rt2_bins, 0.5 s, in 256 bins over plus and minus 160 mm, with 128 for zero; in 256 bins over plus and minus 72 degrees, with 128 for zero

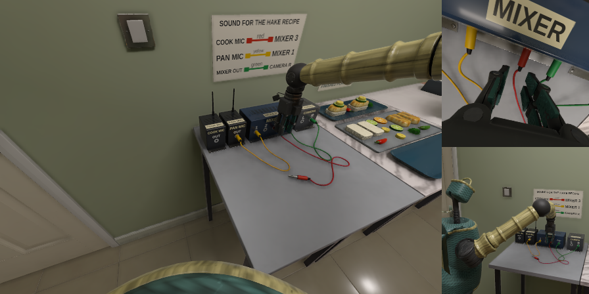R 815 -26 82, -1 -1 -100, 68 -73 0, 35. Camera 130 29 505, 72 26 -65, 34 -94 0

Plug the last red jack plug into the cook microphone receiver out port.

0 73 96 130 128 127 164 175
